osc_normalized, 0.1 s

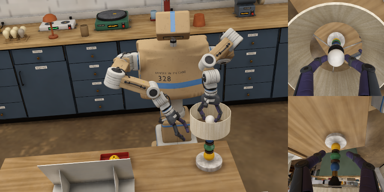R 387 13 167, 23 51 -83, -91 41 0, 55, tips 0 -36 146, 0 35 147. L 441 132 292, 0 0 -100, -45 -89 0, 41, tips 0 30 146, 0 -28 147. Base. Camera 1934 -184 1328, -86 0 -51, 4 100 -7

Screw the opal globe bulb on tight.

[0.000, 0.000, 0.000, 0.000, 0.000, 0.000, 0.12, 0.000, 0.000, 0.000, 0.000, 0.000, 0.000, -0.002, 0.002, 0.002, 0.002, 0.001, -0.175, 0.33, 0.000, 0.023, 0.003, 0.000, -0.033, 0.004, 0.000, 0.000, 0.000]
